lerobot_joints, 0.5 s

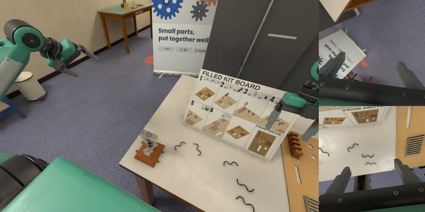R joints 99 45 -94 97 -70 101 56, 552 -236 1004, -28 1 -96, -5 -100 0, 92. L joints -15 73 47 118 80 -85 62, 490 550 1095, 65 -6 -76, -54 67 -51, 110. Torso joints 590. Base. Camera 129 35 1385, 65 30 -70, 42 -91 0
{"right_j1.pos": 98.5, "right_j2.pos": 45.0, "right_j3.pos": -93.6, "right_j4.pos": 97.1, "right_j5.pos": -70.3, "right_j6.pos": 100.9, "right_j7.pos": 56.0, "right_grip.pos": 84, "left_j1.pos": -14.9, "left_j2.pos": 72.6, "left_j3.pos": 46.6, "left_j4.pos": 117.8, "left_j5.pos": 79.9, "left_j6.pos": -84.8, "left_j7.pos": 62.0, "left_grip.pos": 100, "t1.pos": 590.0, "forward.pos": 0.0, "left.pos": 0.0, "turn_left.pos": 0.0}

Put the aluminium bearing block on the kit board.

{"right_j1.pos": 96.5, "right_j2.pos": 30.1, "right_j3.pos": -92.5, "right_j4.pos": 97.4, "right_j5.pos": -59.1, "right_j6.pos": 98.6, "right_j7.pos": 72.0, "right_grip.pos": 84, "left_j1.pos": -14.9, "left_j2.pos": 72.5, "left_j3.pos": 46.6, "left_j4.pos": 117.9, "left_j5.pos": 79.9, "left_j6.pos": -84.8, "left_j7.pos": 62.0, "left_grip.pos": 100, "t1.pos": 590.6, "forward.pos": 0.1, "left.pos": 0.2, "turn_left.pos": 0.0}
